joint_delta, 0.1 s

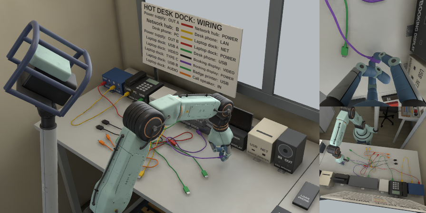R joints 11 15 85 3 63 31, 533 -91 53, 5 -1 -100, 74 -67 4, 19, tips 0 28 102, 12 4 148, -12 5 148. Torso joints 41. Base. Camera -501 -759 1179, 59 56 -58, 65 -76 -7

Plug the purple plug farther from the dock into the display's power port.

R512515479543489331497t500500499i479498490m522498489 B500500500
